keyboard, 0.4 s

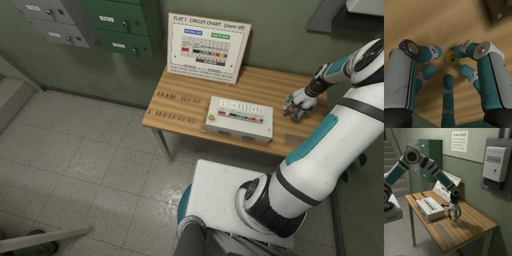R 517 713 452, 0 100 0, 15 0 99, 40, tips 0 -28 146, 27 -9 147, 17 23 147, -16 23 147, -27 -9 147. Base. Camera 760, 0 90 44, 100 0 0

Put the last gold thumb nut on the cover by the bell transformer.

> a1 w3 q7
